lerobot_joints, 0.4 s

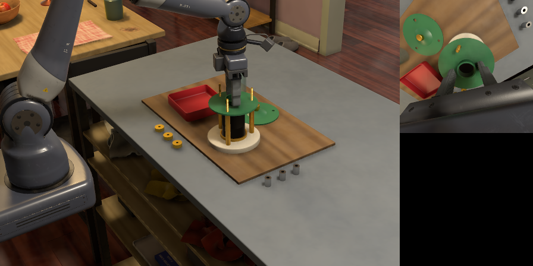R joints 16 35 75 0 70 6, 534 -133 139, 0 0 -100, -36 -93 0, 50. Torso joints 528. Base. Camera -214 -1224 842, 44 73 -52, 85 -53 -4
{"j1.pos": 15.6, "j2.pos": 35.4, "j3.pos": 74.8, "j4.pos": -0.2, "j5.pos": 69.6, "j6.pos": 5.7, "grip.pos": 45, "t1.pos": 528.0, "forward.pos": 0.0, "left.pos": 0.0, "turn_left.pos": 0.0}

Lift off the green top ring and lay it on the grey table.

{"j1.pos": 15.7, "j2.pos": 35.7, "j3.pos": 75.4, "j4.pos": -0.2, "j5.pos": 68.7, "j6.pos": 5.7, "grip.pos": 45, "t1.pos": 528.0, "forward.pos": -0.1, "left.pos": 0.0, "turn_left.pos": 0.0}
